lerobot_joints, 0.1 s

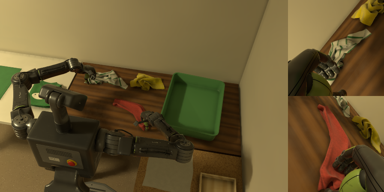R joints 45 83 -67 122 60 -33 19, 412 -296 797, 7 4 -100, 87 48 9, 45, tips 15 16 124, 21 76 125, 4 77 125, -13 77 122, -27 79 109. L joints 89 33 -86 89 66 -64 41, 592 93 920, 0 0 -100, -94 34 0, 36, tips 15 -22 124, 21 -72 125, 4 -72 125, -12 -73 121, -27 -74 109. Torso joints 346. Base. Camera -714 -482 2248, 68 12 -72, 19 -98 2
{"right_j1.pos": 45.0, "right_j2.pos": 83.1, "right_j3.pos": -67.4, "right_j4.pos": 121.7, "right_j5.pos": 60.4, "right_j6.pos": -33.3, "right_j7.pos": 19.3, "right_grip.pos": 47, "right_thumb_x.pos": 15.0, "right_thumb_y.pos": 16.4, "right_thumb_z.pos": 124.3, "right_index_x.pos": 20.9, "right_index_y.pos": 76.2, "right_index_z.pos": 125.3, "right_middle_x.pos": 3.8, "right_middle_y.pos": 76.5, "right_middle_z.pos": 125.3, "right_ring_x.pos": -12.6, "right_ring_y.pos": 77.0, "right_ring_z.pos": 121.8, "right_little_x.pos": -27.4, "right_little_y.pos": 79.4, "right_little_z.pos": 109.2, "left_j1.pos": 89.1, "left_j2.pos": 32.8, "left_j3.pos": -86.4, "left_j4.pos": 88.9, "left_j5.pos": 65.5, "left_j6.pos": -63.9, "left_j7.pos": 41.3, "left_grip.pos": 37, "left_thumb_x.pos": 15.1, "left_thumb_y.pos": -21.6, "left_thumb_z.pos": 124.1, "left_index_x.pos": 20.7, "left_index_y.pos": -72.5, "left_index_z.pos": 125.2, "left_middle_x.pos": 3.6, "left_middle_y.pos": -72.3, "left_middle_z.pos": 125.2, "left_ring_x.pos": -12.1, "left_ring_y.pos": -73.0, "left_ring_z.pos": 121.4, "left_little_x.pos": -27.4, "left_little_y.pos": -74.3, "left_little_z.pos": 109.1, "t1.pos": 346.3, "forward.pos": 0.0, "left.pos": 0.0, "turn_left.pos": 0.0}

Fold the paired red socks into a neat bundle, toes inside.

{"right_j1.pos": 44.9, "right_j2.pos": 82.8, "right_j3.pos": -67.5, "right_j4.pos": 121.3, "right_j5.pos": 60.3, "right_j6.pos": -33.2, "right_j7.pos": 19.2, "right_grip.pos": 45, "right_thumb_x.pos": 15.1, "right_thumb_y.pos": 19.0, "right_thumb_z.pos": 124.3, "right_index_x.pos": 20.9, "right_index_y.pos": 73.8, "right_index_z.pos": 125.3, "right_middle_x.pos": 3.8, "right_middle_y.pos": 74.1, "right_middle_z.pos": 125.3, "right_ring_x.pos": -12.6, "right_ring_y.pos": 74.5, "right_ring_z.pos": 121.8, "right_little_x.pos": -27.4, "right_little_y.pos": 77.0, "right_little_z.pos": 109.1, "left_j1.pos": 89.1, "left_j2.pos": 32.7, "left_j3.pos": -86.4, "left_j4.pos": 88.8, "left_j5.pos": 65.6, "left_j6.pos": -63.9, "left_j7.pos": 41.3, "left_grip.pos": 37, "left_thumb_x.pos": 15.2, "left_thumb_y.pos": -21.7, "left_thumb_z.pos": 124.1, "left_index_x.pos": 20.7, "left_index_y.pos": -72.5, "left_index_z.pos": 125.2, "left_middle_x.pos": 3.6, "left_middle_y.pos": -72.4, "left_middle_z.pos": 125.1, "left_ring_x.pos": -12.1, "left_ring_y.pos": -73.1, "left_ring_z.pos": 121.4, "left_little_x.pos": -27.3, "left_little_y.pos": -74.5, "left_little_z.pos": 109.1, "t1.pos": 346.2, "forward.pos": 0.0, "left.pos": 0.1, "turn_left.pos": 0.0}
